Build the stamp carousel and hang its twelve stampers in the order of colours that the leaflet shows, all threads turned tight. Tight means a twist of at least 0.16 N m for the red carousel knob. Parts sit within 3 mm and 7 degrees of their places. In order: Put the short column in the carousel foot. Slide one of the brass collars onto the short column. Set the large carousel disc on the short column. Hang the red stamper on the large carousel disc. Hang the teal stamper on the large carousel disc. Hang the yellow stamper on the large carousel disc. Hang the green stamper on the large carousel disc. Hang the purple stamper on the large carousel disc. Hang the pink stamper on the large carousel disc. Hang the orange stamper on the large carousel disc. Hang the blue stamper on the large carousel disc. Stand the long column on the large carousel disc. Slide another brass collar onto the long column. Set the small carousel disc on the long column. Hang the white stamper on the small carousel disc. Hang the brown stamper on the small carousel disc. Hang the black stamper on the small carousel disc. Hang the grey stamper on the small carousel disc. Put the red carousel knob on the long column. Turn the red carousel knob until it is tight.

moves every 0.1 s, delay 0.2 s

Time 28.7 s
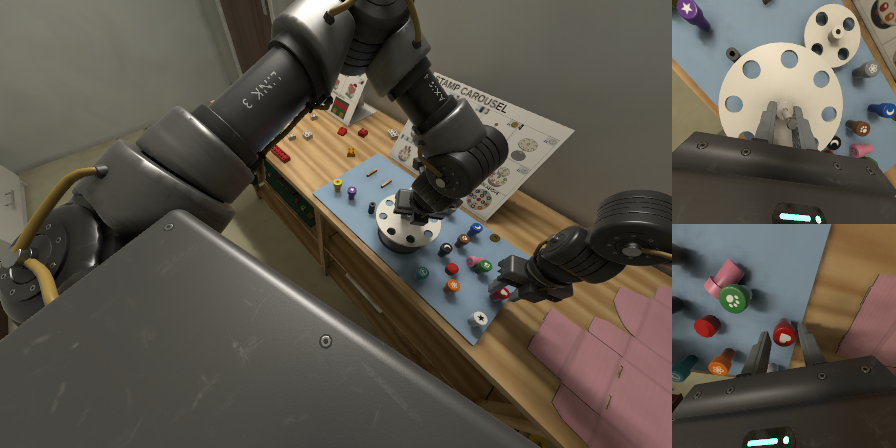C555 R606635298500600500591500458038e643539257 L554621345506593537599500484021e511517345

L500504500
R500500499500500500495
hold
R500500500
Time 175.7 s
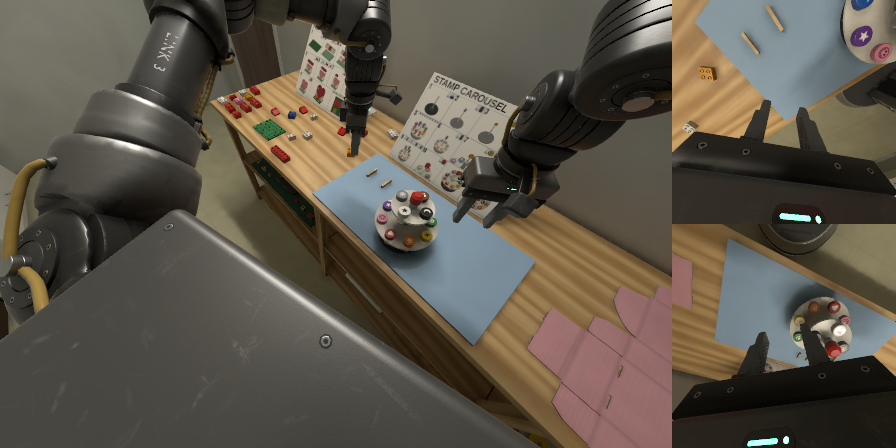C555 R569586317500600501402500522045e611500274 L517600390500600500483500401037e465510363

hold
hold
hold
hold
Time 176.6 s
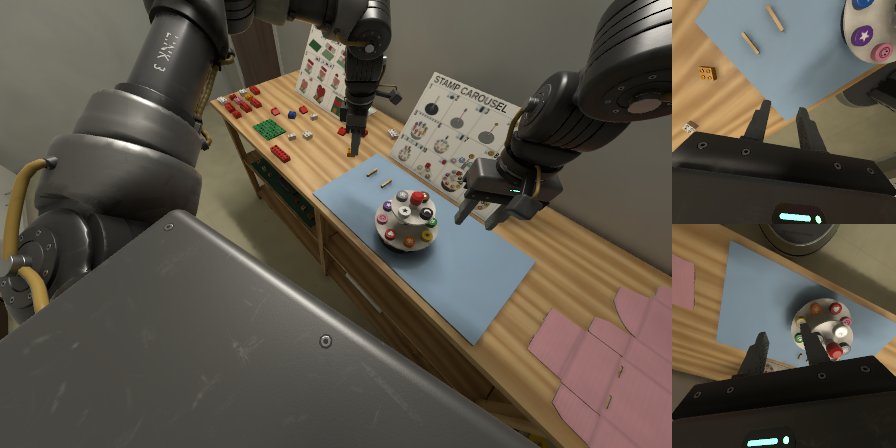C555 R570586316500600500402500522045e612500274 L517600390500600500483500401037e465511363

done
